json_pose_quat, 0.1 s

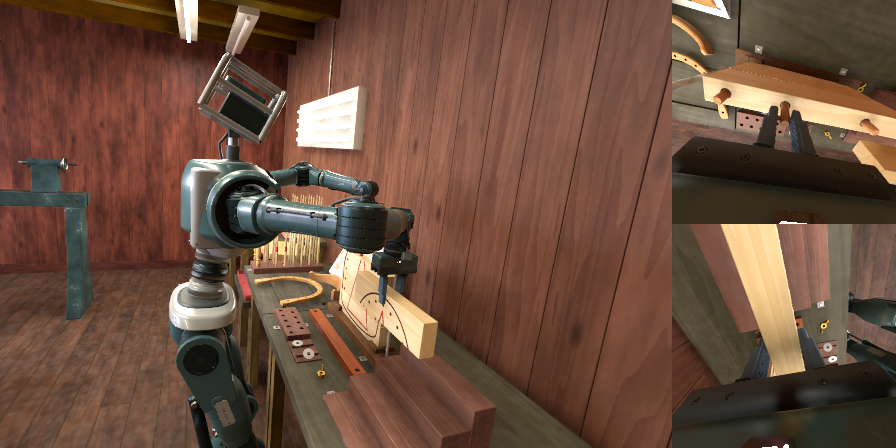R 415 -276 292, 1 0 -100, -100 -2 -1, 38. L 507 121 325, -1 1 -100, 1 -100 -1, 18. Base. Camera -55 -1059 653, 35 92 -19, 94 -34 8
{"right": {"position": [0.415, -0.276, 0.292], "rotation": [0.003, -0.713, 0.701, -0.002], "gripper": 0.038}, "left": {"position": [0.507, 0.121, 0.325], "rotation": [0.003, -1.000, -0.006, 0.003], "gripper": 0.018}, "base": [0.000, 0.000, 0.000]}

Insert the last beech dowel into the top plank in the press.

{"right": {"position": [0.415, -0.275, 0.294], "gripper": 0.000}, "left": {"position": [0.507, 0.120, 0.351], "rotation": [0.002, -1.000, -0.006, 0.002]}}
